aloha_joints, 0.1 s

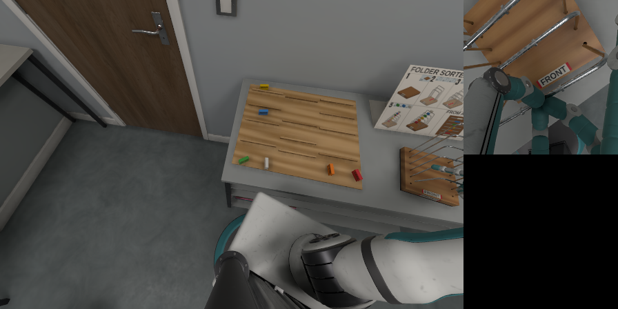R joints 46 31 96 23 45 110, 534 -385 142, 32 6 -95, -93 -14 -33, 2, tips 0 -8 133, 104 -33 137, 6 7 134, -6 7 134, -99 -32 140. Torso joints 641. Base. Camera -4 214 765, 37 21 -90, 49 -87 0
[0.796, 0.535, 1.679, 0.400, 0.778, 1.925, 0.01, 0.000, -0.008, 0.133, 0.104, -0.033, 0.137, 0.006, 0.007, 0.134, -0.006, 0.007, 0.134, -0.099, -0.032, 0.140, 0.641, 0.000, 0.000, 0.000]

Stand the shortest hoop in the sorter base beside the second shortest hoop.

[0.789, 0.539, 1.672, 0.383, 0.770, 1.949, 0.00, 0.000, -0.003, 0.130, 0.104, -0.034, 0.137, 0.002, 0.003, 0.130, -0.003, 0.004, 0.130, -0.104, -0.033, 0.137, 0.641, 0.000, 0.000, 0.000]
